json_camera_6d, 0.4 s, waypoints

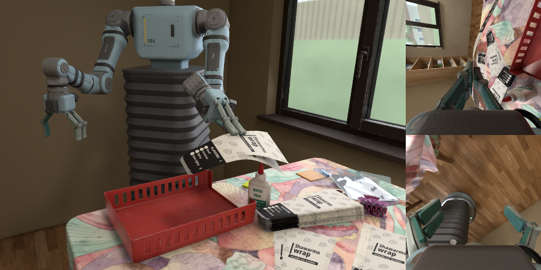R -466 10 1030, -1 96 28, -97 -8 24, 120. L 82 -7 787, 45 63 -63, -32 78 55, 2. Camera 466, 1 -96 -28
{"right": {"position": [-0.466, 0.010, 1.030], "rotation": [-0.253, 0.270, -0.929, -0.967, -0.083, 0.240], "gripper": 0.120}, "left": {"position": [0.082, -0.007, 0.787], "rotation": [-0.834, 0.048, -0.550, -0.316, 0.776, 0.546], "gripper": 0.002}}

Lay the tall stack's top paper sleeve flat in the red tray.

{"right": {"position": [-0.466, 0.009, 1.030], "rotation": [-0.253, 0.270, -0.929, -0.967, -0.083, 0.240], "gripper": 0.120}, "left": {"position": [0.098, 0.000, 0.789], "rotation": [-0.834, 0.047, -0.550, -0.316, 0.777, 0.545], "gripper": 0.024}}
